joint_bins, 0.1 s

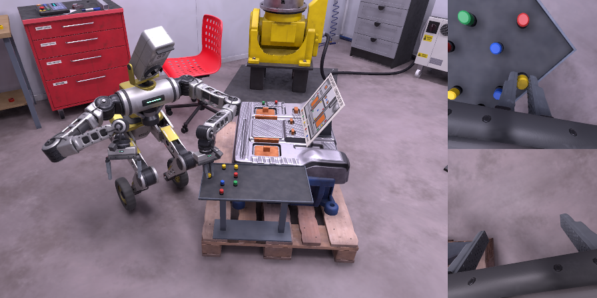R joints 63 64 -52 135 63 -109 89, 388 -283 613, 39 -23 -89, -50 -87 0, 110. L joints 83 21 -84 85 77 -88 59, 507 56 540, 14 -2 -99, -9 -100 1, 17. Torso joints 13. Base. Camera 1522 -571 1505, -67 47 -57, 58 82 -1

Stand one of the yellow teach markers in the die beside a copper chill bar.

128 128 128 128 128 128 128 255 130 138 127 138 131 127 133 0 128 128 128 128
